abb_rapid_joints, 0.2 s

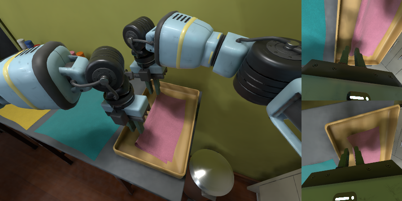R joints 125 2 -94 58 -88 102 -100, 586 -36 54, -10 -21 -97, -38 -89 23, 18. L joints 118 27 -84 111 -86 83 -119, 430 28 53, -9 -21 -97, -38 -90 23, 18. Torso joints 319. Base. Head -3 49. Camera 220 -4 417, 66 -3 -75, -5 -100 0
T_ROB_R: MoveAbsJ [125.2,1.7,-93.6,58.5,-88.3,101.5,-100.5], vmax, fine, tool0;
T_ROB_R: g_MoveTo 17.9;
T_ROB_L: MoveAbsJ [118.4,26.6,-84.4,111.2,-85.9,83.0,-118.6], vmax, fine, tool0;
T_ROB_L: g_MoveTo 17.7;
Set_torso [319.3];
Set_base [0.0,0.0,0.0];
Set_head [-2.8,48.8];

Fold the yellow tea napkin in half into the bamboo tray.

T_ROB_R: MoveAbsJ [126.7,3.6,-91.7,61.2,-87.2,101.3,-99.2], vmax, fine, tool0;
T_ROB_R: g_MoveTo 26.9;
T_ROB_L: MoveAbsJ [121.3,25.7,-83.6,111.3,-83.9,86.4,-117.6], vmax, fine, tool0;
T_ROB_L: g_MoveTo 26.7;
Set_base [0.0,0.1,0.0];
